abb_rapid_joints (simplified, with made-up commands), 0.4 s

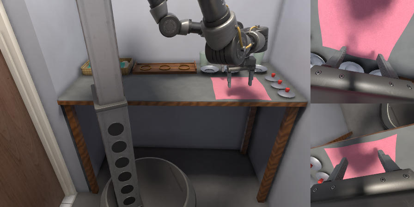R joints 23 -2 -28 70 -64 -86 26, 470 -61 72, 9 -5 -99, -90 42 -10, 79. L joints 21 -8 -16 68 5 -84 78, 547 103 72, 9 -4 -99, -90 42 -10, 80. Torso joints 945. Base. Camera -156 -756 511, 25 81 -52, 94 -32 -5
T_ROB_R: MoveAbsJ [23.0,-2.3,-27.9,69.9,-64.3,-85.7,26.2], v10, fine, tool0;
T_ROB_R: g_MoveTo 79.0;
T_ROB_L: MoveAbsJ [20.9,-7.6,-16.5,67.5,5.0,-83.9,78.4], v10, fine, tool0;
T_ROB_L: g_MoveTo 79.7;
Set_torso [945.0];
Set_base [0.0,0.0,0.0];

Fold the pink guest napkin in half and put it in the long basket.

T_ROB_R: MoveAbsJ [30.3,-1.8,-34.6,51.4,-52.6,-70.7,17.9], v200, fine, tool0;
T_ROB_L: MoveAbsJ [32.2,-10.3,-13.9,40.0,3.9,-73.7,78.0], v300, fine, tool0;
Set_base [0.1,0.0,0.0];
